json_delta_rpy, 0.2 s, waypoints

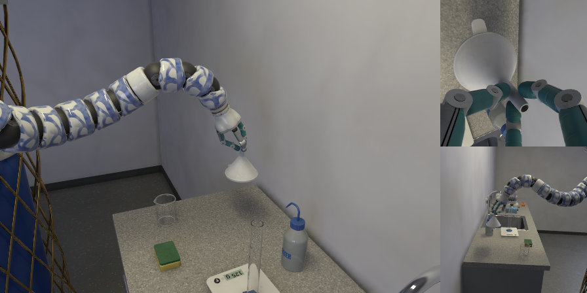R 650 402 310, 35 34 -87, 89 19 43, 12, tips 0 -12 146, 12 8 146, -14 8 147. Camera 976 -593 758, -34 85 -40, 93 38 1

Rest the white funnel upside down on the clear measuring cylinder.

{"arm": {"position": {"x": 12.1, "y": -51.1, "z": 44.0}, "rotation": {"roll": -1.1, "pitch": -0.1, "yaw": -3.5}, "grip": 0.00, "thumb": {"thumb_x": -1.0, "thumb_y": 4.9, "thumb_z": -2.2}, "index": {"index_x": -10.2, "index_y": -2.6, "index_z": -4.4}, "middle": {"middle_x": 14.7, "middle_y": -5.3, "middle_z": -7.9}}}
